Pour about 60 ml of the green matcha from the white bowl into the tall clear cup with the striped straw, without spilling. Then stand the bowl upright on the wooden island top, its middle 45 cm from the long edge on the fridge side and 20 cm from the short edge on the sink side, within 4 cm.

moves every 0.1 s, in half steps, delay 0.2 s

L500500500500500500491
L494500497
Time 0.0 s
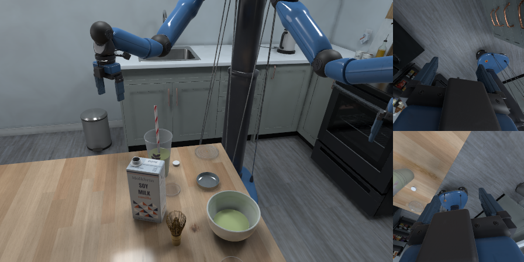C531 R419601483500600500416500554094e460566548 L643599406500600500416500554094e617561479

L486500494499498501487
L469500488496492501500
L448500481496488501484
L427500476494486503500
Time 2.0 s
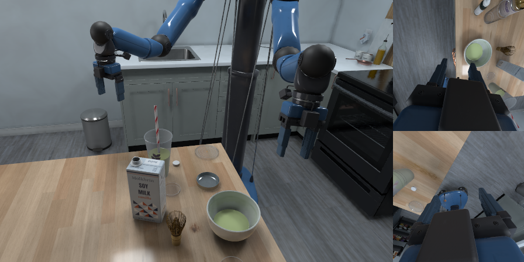C531 R419601483500600500416500554094e460566548 L561595384490597477401489496053e579559474

L466494499
L483494500
hold
L500500500
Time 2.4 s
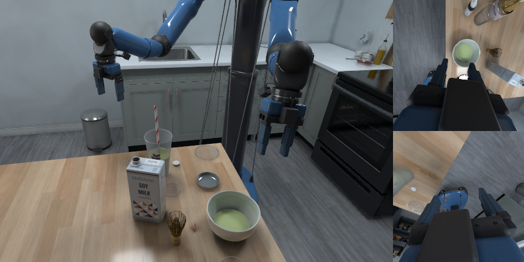C531 R419601483500600500416500554094e460566548 L547592383489596474401486490050e572556474

hold
hold
R499504501 L500502500
R499512501e500514500 L501512501e501512499
R501524501e500528500 L501524501e501526499
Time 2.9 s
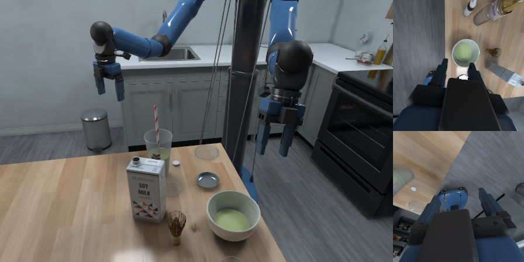C531 R419601483500600500416500554094e460566548 L547592383489596474401486490050e572555474

R501536499e500538500 L500536500e500536500
R501546499e500542500 L500546500e500540500
R500548500e501542501 L500550500e501542501
R499544501e501540501 L500542500e500540500
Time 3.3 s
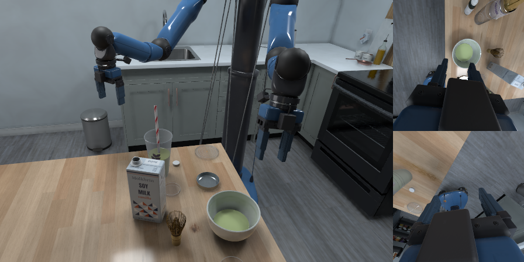C531 R419607483500600500416500554094e460571548 L547598383489596474401486490050e572560474

R499538501e500540500 L500536500e500538500
R501538501e500540500 L501538501e500540500
R501536501e500540500 L501536501e500538500
R501536501e500540500 L500536500e500538500
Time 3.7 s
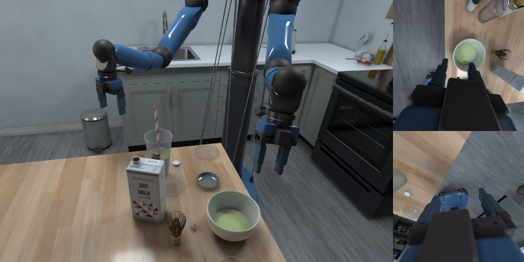C531 R419617483500600500416500554094e460581548 L547608383489596474401486490050e572569474

R500538500e500540500 L500538500e500538500
R500540500e500540500 L500540500e500540500
R500538500e500540500 L500538500e500540500
R500538500e500540500 L501538501e500540500
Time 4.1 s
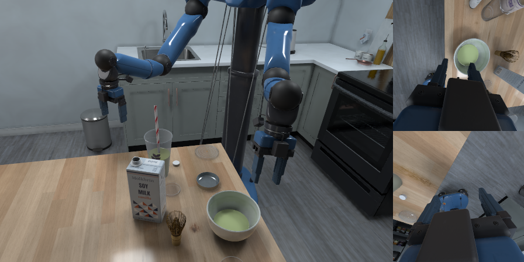C531 R419626483500600500416500554094e460589548 L547617383489596474401486490050e572578474

R500538500e500540500 L501536501e500538500
R501538501e500540500 L501538501e500538500
R501538501e500540500 L500538500e500538500
R500532500e499538499 L500532500e499536499
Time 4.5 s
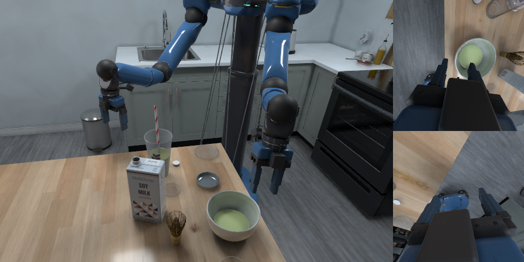C531 R419634483500600500416500554094e460598548 L547625383489596474401486490050e572587474

R500520500e497530497 L499520501e500528497
hold
hold
L501498501
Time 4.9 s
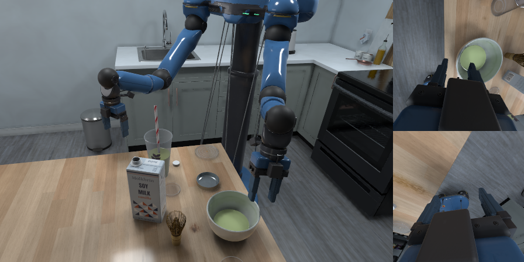C531 R419641483500600500416500554094e460606548 L547632383489596474401486490050e572595474

hold
hold
L500506500
L499514499
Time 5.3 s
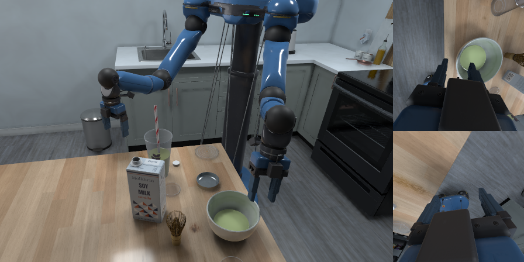C531 R419641483500600500416500554094e460606548 L547632383489596474401486490050e572595474

L497524497
L494534494
L493546493
L493552493500500500489
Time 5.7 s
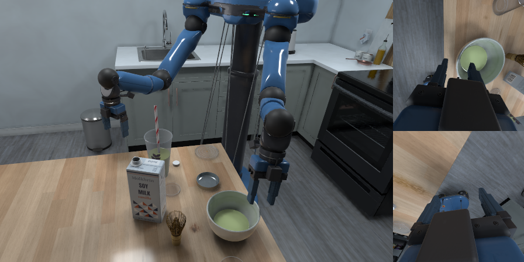C531 R419641483500600500416500554094e460606548 L547635382489596474401486490050e572595474

L494550494
L496540496500500500476
L496526499
L497516500
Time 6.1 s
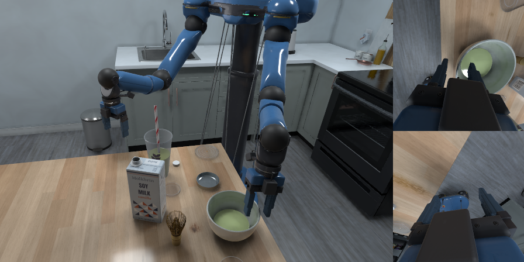C531 R419641483500600500416500554094e460606548 L546646381489596475401486490050e571594473

hold
L500500500
L500500500500500500474
hold
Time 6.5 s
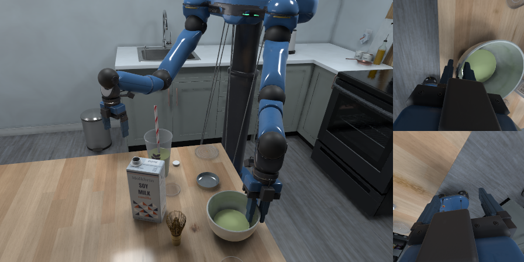C531 R419641483500600500416500554094e460606548 L545650381489596475401486490026e571593473

hold
hold
hold
hold
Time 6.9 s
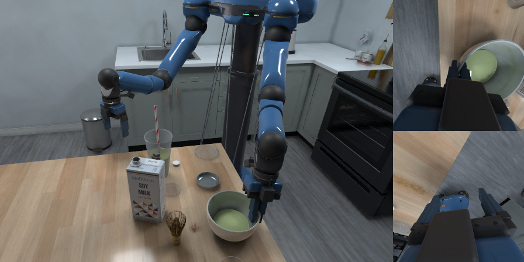C531 R419641483500600500416500554094e460606548 L545651381490596475401487490010e571593473

hold
hold
L497496500
hold
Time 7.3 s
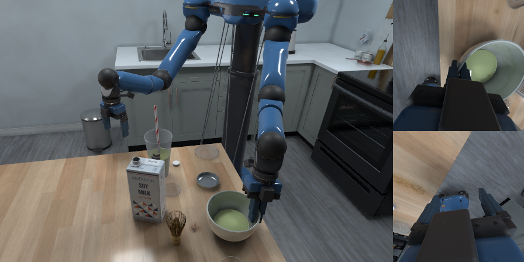C531 R419641483500600500416500554094e460606548 L545651380490596475401487490010e571593473

hold
L500496500
hold
R500498500500500500491 L500494500
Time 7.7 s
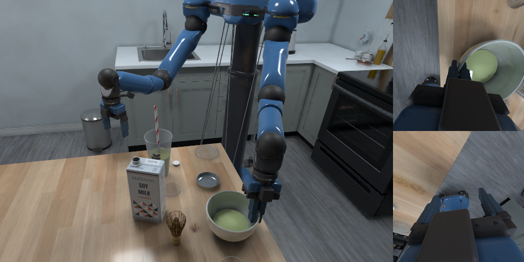C531 R419641483500600500416500554094e460606548 L545651380490596475401487490010e570593473

R503498492497498500500 L499486501
R509496480494498500487 L497476503499504501500
R520486464492496500500 L493462507500512503500
R529472447489492500493 L486446511500520503500
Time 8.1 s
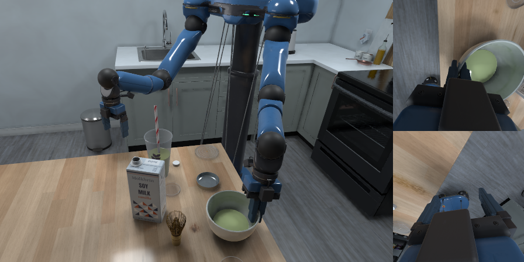C531 R419641482500600499415500553094e460606547 L545650380490596475401487490010e570593473

R541454433484490501500 L474432516499528501500
R549438425480488500496 L464422523500534503500
R554426423479488501500 L454418527500538503500
R555420425477488502496 L449422530500538503500
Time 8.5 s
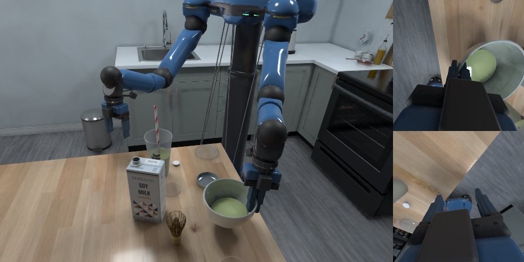C531 R425636471500600491413505548077e462602543 L541640383486596477401487505010e570593473

R558416428477486502500 L441426534500540503500
R559414429479486501496 L440430533500540503500
R561414430479488501500 L437432533501538501500
R562414432477488502496 L434436533501538501500
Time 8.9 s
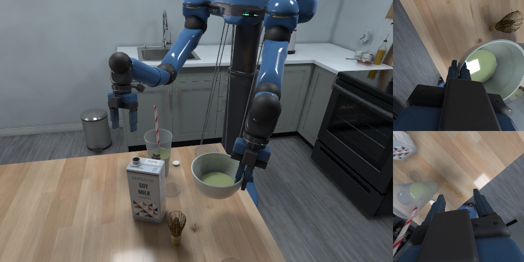C531 R436621455501597477409510540069e467594535 L532625388480596481406487530010e566590473

R563416433479488504500 L431440533500538503500
R566418436479490504497 L434444533500536503500
R570422438479490504500 L434450530501536501500
R570430440480490505496 L439458529501532501500
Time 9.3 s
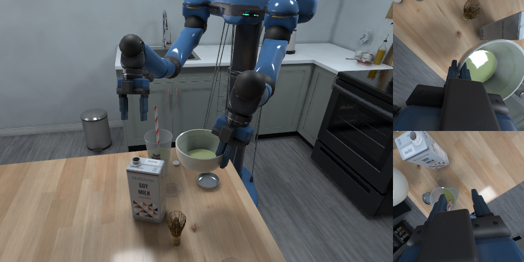C531 R451600438502592460405514527061e473583529 L516610396475596489421487560010e558581472

R565446449483492505500 L453472523500522503500
R554466461487494504496 L469484516501512504500
R542482474493496501500 L484494510503506503500
R527494488 L494498506
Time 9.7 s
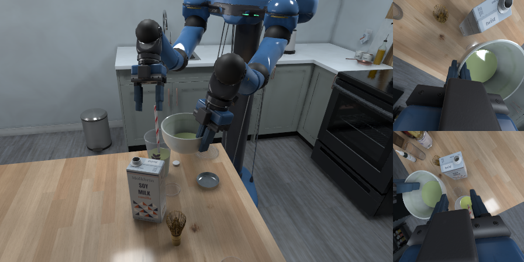C531 R466585425502585448403514519054e480574524 L503602401473596494437487577010e552572472

R513498496
R503498500
L500496503
hold
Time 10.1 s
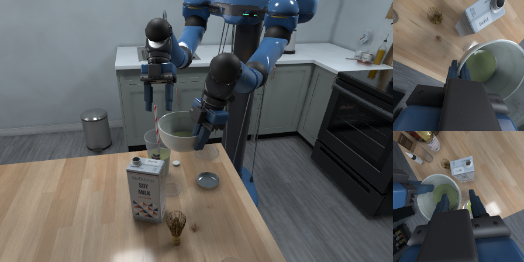C531 R473583421503584445402514516050e484571522 L501602402472596496440486579010e551571473

hold
hold
L503494503
R501496504
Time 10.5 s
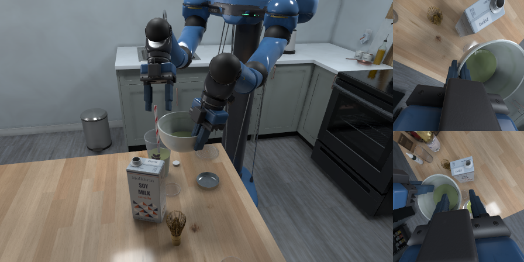C531 R473583421503584445402514516050e484571522 L500602402473596496440486579010e551571473

hold
L501496504
hold
hold
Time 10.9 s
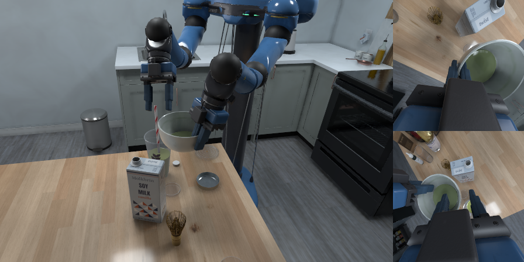C531 R473583421503584445402514516050e484572522 L501602402473596496440486578010e551572473

R503504500
R503510497
R504520493500500503500
R506532492
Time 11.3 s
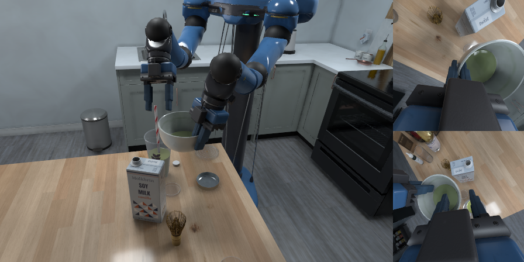C531 R473584421503584445402514516050e484572523 L501602403473596496440486578010e551572473

R506544489
R504548487500500503489
R504544487
R504536490500500500476
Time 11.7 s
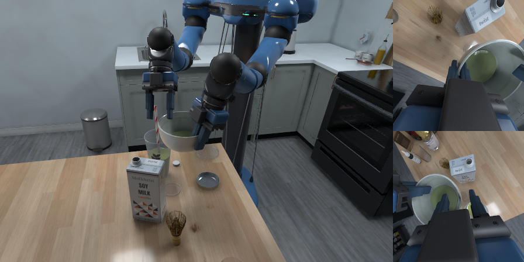C531 R474591418502584445402513516050e485574523 L501602403473596496440486578010e551572473

R503524494500500500500
R501512499
R501504501
hold
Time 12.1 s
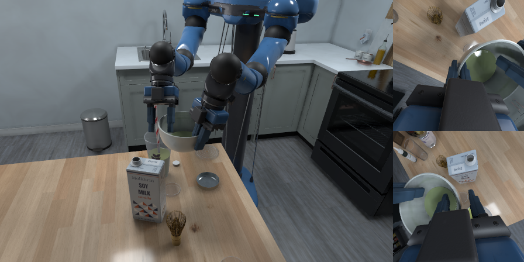C531 R474599416501584446402512516040e486575523 L501602402473596496440486578010e551572473

R501498501500500500474
hold
hold
hold
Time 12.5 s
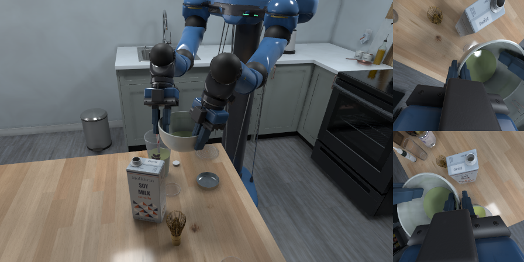C531 R475600416501584446402511516012e486575523 L501602403473596496440486578010e551572473

hold
hold
L500498503500500500518
hold
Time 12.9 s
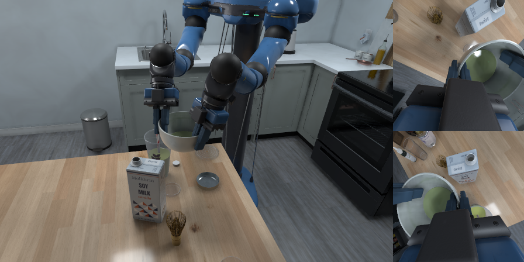C531 R475600416501584446402512516011e486575523 L501602402472596496440486578010e551572473

hold
hold
hold
hold
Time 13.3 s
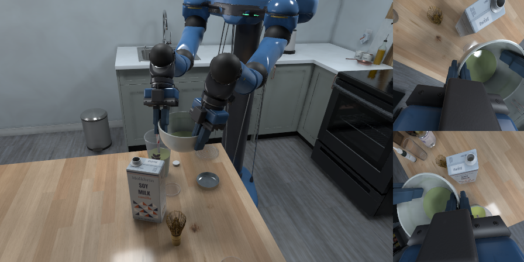C531 R474600416501584446402512516011e486575523 L501602402473596495440486579010e551572473

hold
R500494503
L501494501500500500524
L504486501
